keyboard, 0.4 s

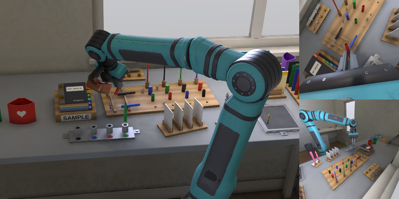R -85 906 1577, 23 88 41, 82 6 -57, 8. Camera 1047, 2 52 85, 100 -3 0

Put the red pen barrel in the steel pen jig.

> a8 r10 s47 i11 q8 l7 x8
